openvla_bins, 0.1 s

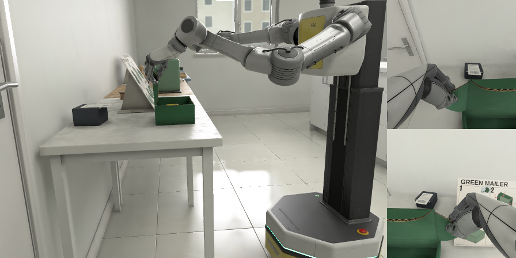R -175 -270 1529, -9 96 -26, -98 -3 20, 0, tips 17 43 134, 21 57 135, 6 57 135, -11 56 132. L -145 -195 1229, -18 74 65, 92 -10 37, 0, tips 17 -44 134, 24 -57 135, 7 -57 135, -11 -56 132. Base. Camera 1096, -3 -97 -24

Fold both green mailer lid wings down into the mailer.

131 128 127 126 142 132 0 128 128 128 128 128 128 128 128 128 128 128 128 131 128 129 127 114 124 0 128 128 128 128 128 128 128 128 128 128 128 128 128 128 128
